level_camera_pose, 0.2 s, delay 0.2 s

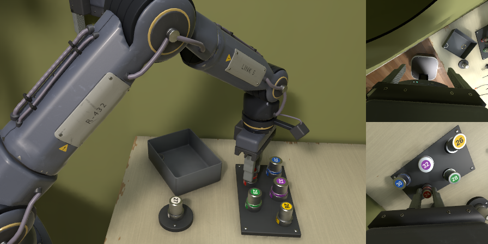R 154 540 633, 0 100 0, -53 0 -84, 26. L -181 300 771, 0 100 0, 78 0 -62, 110. Camera 586, 0 54 84, 100 0 0
R538635408500600500447500416026 L455575443500600500578500438110

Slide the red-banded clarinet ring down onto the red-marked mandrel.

R539637408500600500446500416001
